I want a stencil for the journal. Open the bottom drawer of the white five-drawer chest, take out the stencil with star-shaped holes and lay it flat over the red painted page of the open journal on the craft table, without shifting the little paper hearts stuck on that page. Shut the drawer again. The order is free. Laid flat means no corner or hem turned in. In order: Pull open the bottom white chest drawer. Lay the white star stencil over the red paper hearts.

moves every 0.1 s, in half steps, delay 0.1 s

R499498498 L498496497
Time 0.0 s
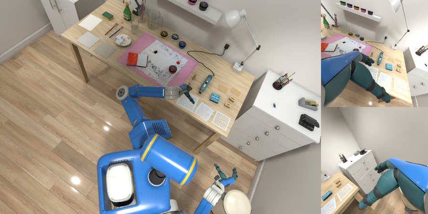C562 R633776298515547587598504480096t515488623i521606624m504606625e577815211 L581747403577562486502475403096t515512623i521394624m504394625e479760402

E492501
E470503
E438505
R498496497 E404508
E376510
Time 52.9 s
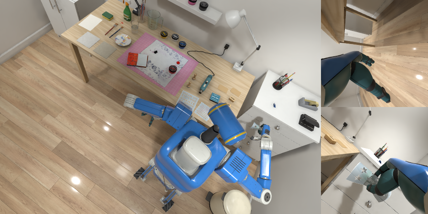C562 R737817381524588541544453576009t516529624i515564626m506543573e706814264 L519884416459586469549492413096t515512623i521394624m504394625e488786405

R500450500e499454502 L498452499e500454500
R499450497e500454500 L498452499e500454500
R499452497e500456500 L499454497e500456500
R498456499e500456500 L501454498e500458500
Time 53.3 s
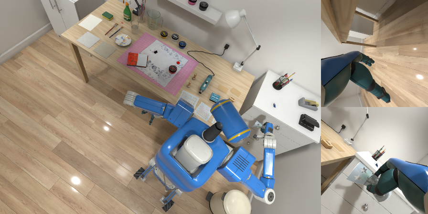C562 R737808381524588541544453576009t516529624i515564626m506543573e706805265 L519875416459586469549492413096t515512623i521394624m504394625e488777405

R498456499e500456500 L500456500e500458500
R498460499e498460499 L500460500e501462498
R499464497e496462500 L498466499e502468496
R501472498e496470500 L499472497e502474496
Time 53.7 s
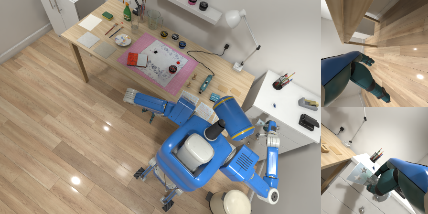C562 R737800381524588541544453576009t516529624i515564626m506543573e706796264 L519867416459586469549492413096t515512623i521394624m504394625e488769405

R501480498e498480499 L501480498
R500488500e500490500 L500488500
Re502494501
hold
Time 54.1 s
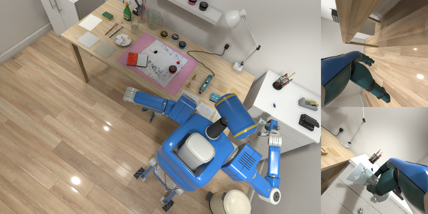C562 R737796381523588541544453576009t516529624i515564626m506543573e705792264 L519863416459586469549492413096t515512623i521394624m504394625e488765405

hold
hold
hold
B499502500
B498505500
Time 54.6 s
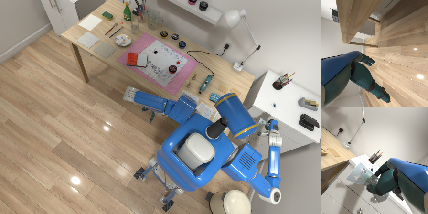C562 R737796381523588541544453576009t516529624i515564626m506543573e705791264 L519863416459586469549492413096t515512623i521394624m504394625e488764405

R496496498 B497508500
B496512500
B495516500
B493520500
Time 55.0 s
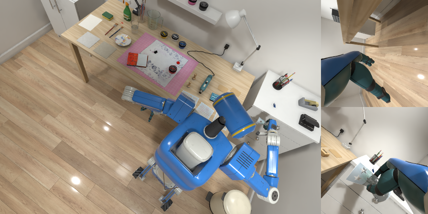C562 R734796382523588541544453576009t516529624i515564626m506543573e702792266 L516863417459586469549492413096t515512623i521394624m504394625e485764406

B492523500
B490527500
B489530499
B488534499
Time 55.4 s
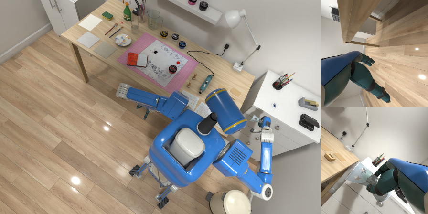C562 R724796387523588541544453576009t516529624i515564626m506543573e693792270 L506863422459586469549492413096t515512623i521394624m504394625e476764411

B487537500
B486540500
B485543500
B484546500
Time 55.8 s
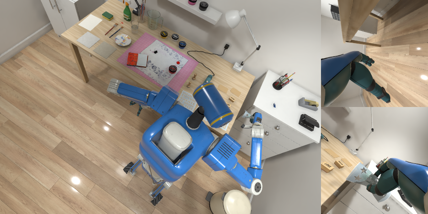C562 R706796396523588541544453576009t516529624i515564626m506543573e674792279 L488863431459586469549492413096t515512623i521394624m504394625e457764420

B482549499
B481552499
B480555500
B480557500
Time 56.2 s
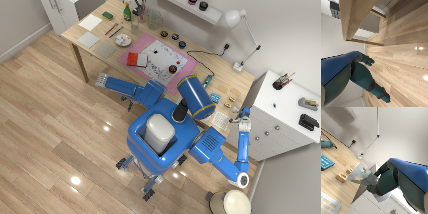C562 R688796404523588541545453576009t516529624i515564626m506543573e658792286 L470863439459586469549492413096t515512623i521394624m504394625e442764428

B479559499
B478561499
B477563500
B477566500
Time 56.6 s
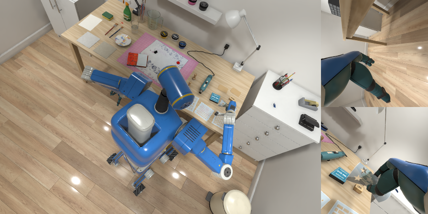C562 R664796415524588541545453576009t516529624i515564626m506543573e634792297 L446863451459586469549492413096t515512623i521394624m504394625e418764439

B476567499
B476568499
B475570500
B475571500
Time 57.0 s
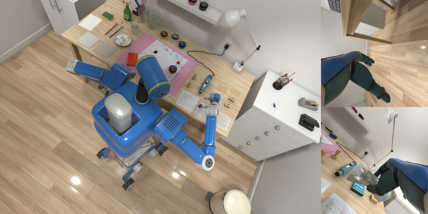C562 R636796428524588541545453576009t516529624i515564626m506543573e607791310 L419863465459586469549492413096t515512623i521394624m504394625e391764452

B474572499
B474573499
B474573499
B474572500
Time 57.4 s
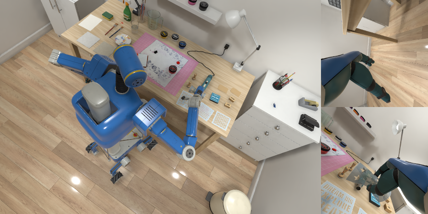C562 R607796442524588541545453576009t516529624i515564626m506543573e577791324 L389863479459586469549492413096t515512623i521394624m504394625e362764466

B474574500
B474573499
B474574499
B474573499
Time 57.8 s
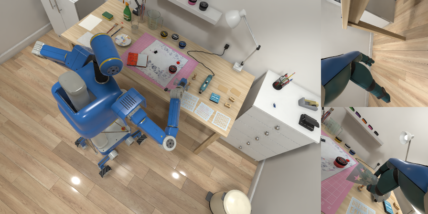C562 R577796456524588541545453576009t516529624i515564626m506543573e548791338 L360863493459586469549492413096t515512623i521394624m504394625e332764481

B474572500
B474572500
B475570499
B476569499
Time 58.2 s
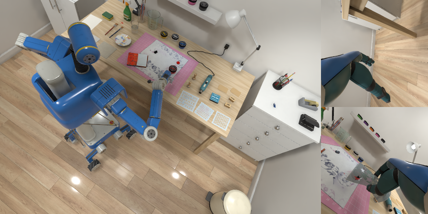C562 R544796472524588541545453576009t516529624i515564626m506543573e511792356 L327863510459586469548492413096t515512623i521394624m504394625e295764499

B476568500
B476567500
B477565499
B478563499
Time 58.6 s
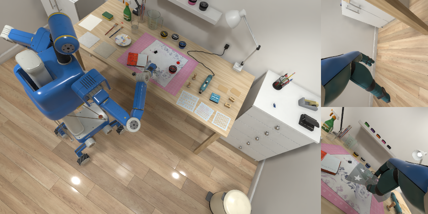C562 R520796484524588541545453576009t516529624i515564626m506543573e490792366 L303863521459586469548492413096t515512623i521394624m504394625e275764509

B478561500
B479559500
B480557499
B481553499
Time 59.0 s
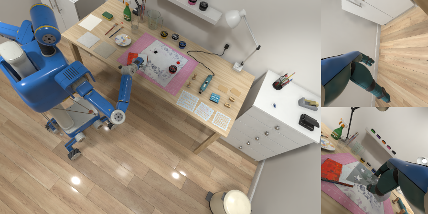C562 R496796496524588541545453576009t516529624i515564626m506543573e465792378 L278863534459586469548492413096t515512623i521394624m504394625e250764522

B482551500
B482549500
B484546499
B485542499
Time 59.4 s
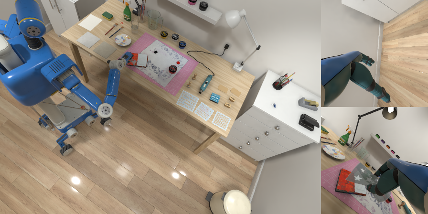C562 R475796506524588541545453576009t516529624i515564626m506543573e444791388 L258863544459586469548492413096t515512623i521394624m504394625e229764532

B486540500
B487536500
B488533500
B489530500
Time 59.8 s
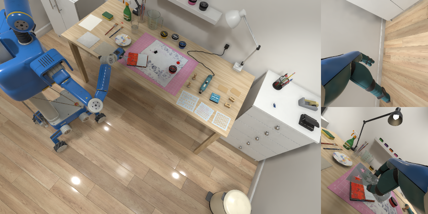C562 R458796514524588541545453575009t516529624i515564626m506543573e424791398 L241863552459586469548492413096t515512623i521394624m504394625e210764542

B491526500
B492523500
B493519500
B494516500
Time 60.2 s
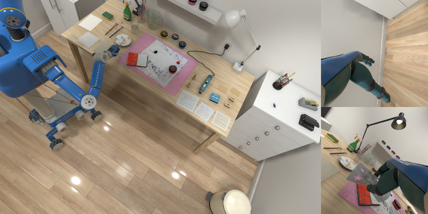C562 R449796518524588541545453575009t516529624i515564626m506543573e417791401 L232863557459586469548492413096t515512623i521394624m504394625e202764546

B496512500
B497508500
hold
hold
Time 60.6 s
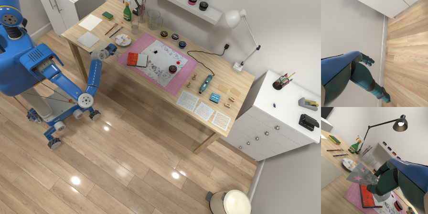C562 R445796521524588541545453575009t516529624i515564626m506543573e411791404 L228863559459586469548492413096t515512623i521394624m504394625e197764548

hold
hold
hold
hold
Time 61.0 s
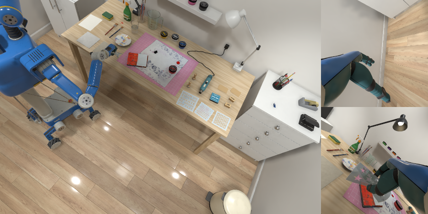C562 R445796520524588541546453575009t516529624i515564626m506543573e411791404 L228863559459586469548492413096t515512623i521394624m504394625e197764548

hold
hold
hold
R505498502499506502500
R511500505498514504500
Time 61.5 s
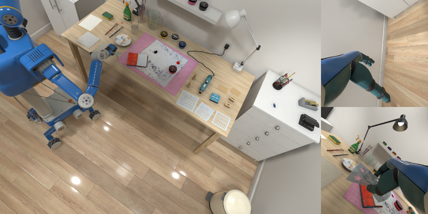C562 R445796520524588541546453575009t516529624i515564626m506543573e411791404 L228863559459586469548492413096t515512623i521394624m504394625e197764548

R517500510498522505500
R521500512495528506500
R526502514495532506500
R529502518494534508500
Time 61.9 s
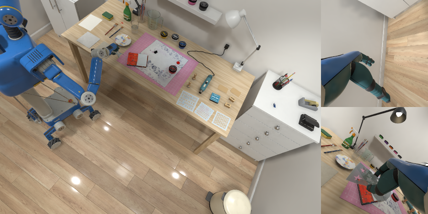C562 R450796522527590533561457567009t516529624i515564626m506543573e414795413 L228863559459586469548492413096t515512623i521394624m504394625e197764548

R529502518494536508500
R529500518494538508500
R530502516494538508500
R532502517494536508500
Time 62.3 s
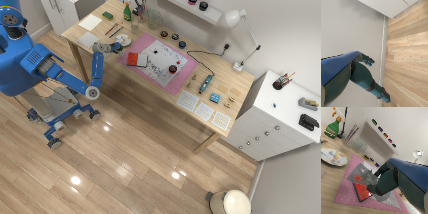C562 R455797525528593524577463553009t515529624i515564626m506543573e417797423 L228863559459586469548492413096t515512623i521394624m504394625e197764548

R532502517495536506500
R532502517495536506500
R532502517494538508500
R532502517494538508500
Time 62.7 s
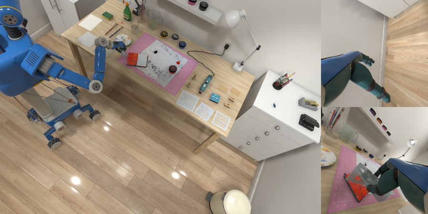C562 R462799528528595513589469533009t515529624i515564626m506543573e419798437 L228863559459586469548492413096t515512623i521394624m504394625e197764548

R536508518494536508500
R541516521494534508500
R547524523495530515500
R551530523497526521500
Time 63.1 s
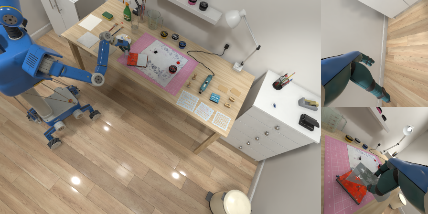C562 R469802532523597503597477511009t515529624i515564626m506543573e421795451 L228863559459586469548492413096t515512623i521394624m504394625e197764548

R550532520499522522500
R545532518500516520500
R534526513502512514500
R525518509502508510500
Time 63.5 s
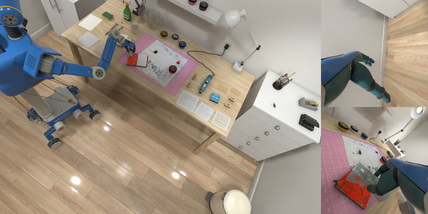C562 R479809537507600500600493497009t515529624i515564626m506543573e421791464 L228863559459586469548492413096t515512623i521394624m504394625e197764548

R514508504
hold
R499498497500500500500
hold
hold
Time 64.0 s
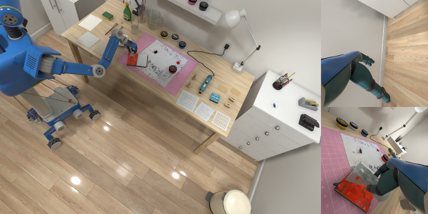C562 R481811538505600500600495495009t515529624i515564626m506543573e421790466 L228863559459586469548492413096t515512623i521394624m504394625e197764548

hold
R497514497501500503500
R495528496500500504500e497508492
R494536495499500506500
R494528495500500504500
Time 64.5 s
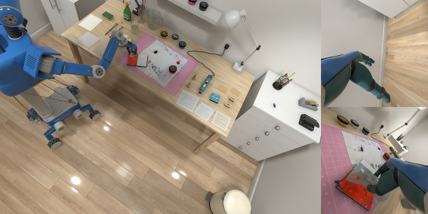C562 R480815537503600500600497495009t515529624i515564626m506543573e420792465 L228863559459586469548492413096t515512623i521394624m504394625e197764548

R493522497500500504500
R497514497501500503500
R499506497501500503500
R499502497
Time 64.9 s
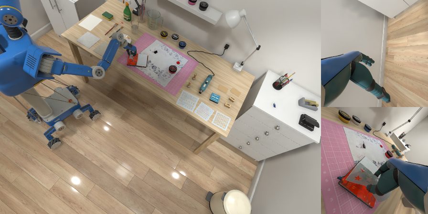C562 R479819537500600500600500495009t515529624i515564626m506543573e419793465 L228863559459586469548492413096t515512623i521394624m504394625e197764548

hold
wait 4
R500496496
hold
hold
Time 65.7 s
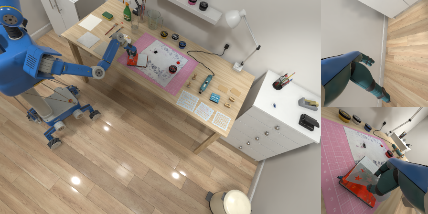C562 R479819537500600500600500495009t515529624i515564626m506543573e419793465 L228863559459586469548492413096t515512623i521394624m504394625e197764548

hold
Rt500501500i500499500
Rt499491502i499509502
Rt499475502i499523502m500501501
Rt500463499i499535499
Rt501468497i500527497
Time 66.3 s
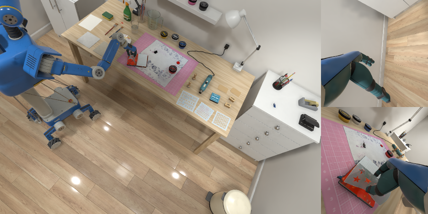C562 R479819537500600500600500495024t515519626i514574628m506543573e419793465 L228863559459586469548492413096t515512623i521394624m504394625e197764548

Rt501482497i501521496
Rt500492498i501509498
hold
hold
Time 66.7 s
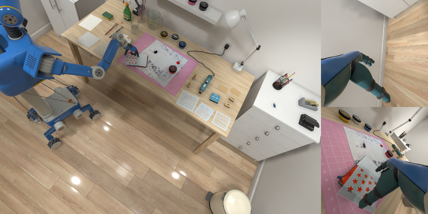C562 R479819537500600500600500495070t515489624i515605624m506544574e419793465 L228863559459586469548492413096t515512623i521394624m504394625e197764548

R499476497
R497454497
R490440493501494494500
R476442489502488490500
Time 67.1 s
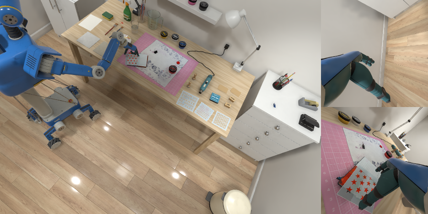C562 R479815537500600500600500495071t515488623i515604624m506544574e420792465 L228863559459586469548492413096t515512623i521394624m504394625e197764548

R461450480503480484500
R451460473505476478500
R443470470507472475500
R443472470507472475500e494522425
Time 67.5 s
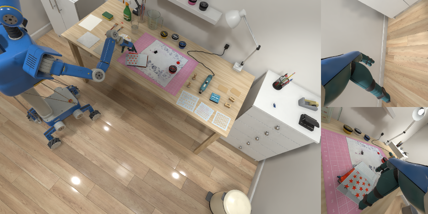C562 R473805534511599503599489506071t515488623i515604624m506544574e421794457 L228863559459586469548492413096t515512623i521394624m504394625e197764548

R443472470504472476500e496514426
R443472472504472476500
R444472473504472476500
R447472472506472476500
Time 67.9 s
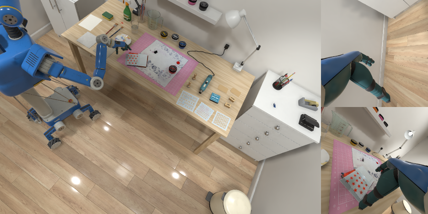C562 R462800529527596510593471524071t515488623i515604624m506544574e419798442 L228863559459586469548492413096t515512623i521394624m504394625e197764548

R454476475505476480500
R462480478506480483500
R470484484504486486500
R477488487502490490500
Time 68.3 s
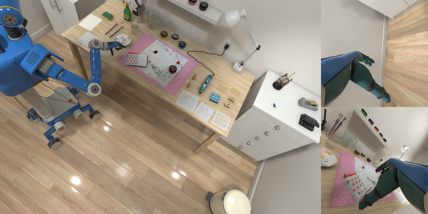C562 R453795525538590519582457538071t515488623i515604624m506544574e417799430 L228863559459586469548492413096t515512623i521394624m504394625e197764548

R488492492500494496500
R495496496
hold
hold
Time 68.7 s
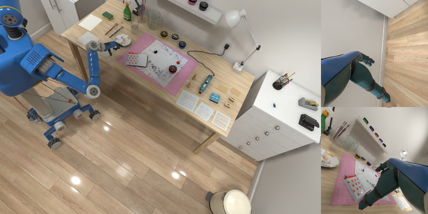C562 R450794523541588522578453542071t515488623i515604624m506544574e416799427 L228863559459586469548492413096t515512623i521394624m504394625e197764548

hold
hold
hold
hold
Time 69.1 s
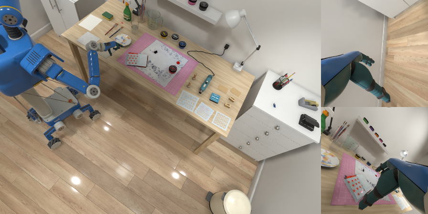C562 R450794523541588522578453542071t515488623i515604624m506544574e416799427 L228863559459586469548492413096t515512623i521394624m504394625e197764548

hold
hold
hold
hold
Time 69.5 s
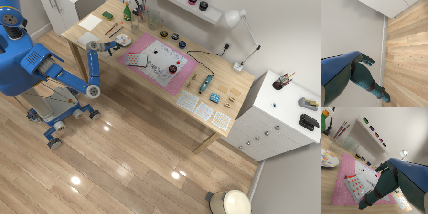C562 R450794523541588522578453542071t515488623i515604624m506544574e416799427 L228863559459586469548492413096t515512623i521394624m504394625e197764548

hold
